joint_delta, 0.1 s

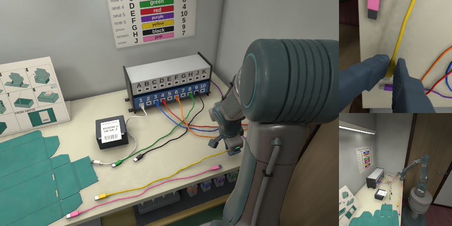R joints 17 5 139 -30 24 99, 394 -165 47, 19 -27 -94, 98 4 19, 12. Torso joints 35. Base. Camera -94 175 724, 73 -15 -67, -22 -97 -2

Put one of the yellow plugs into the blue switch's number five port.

R501500501500500500495
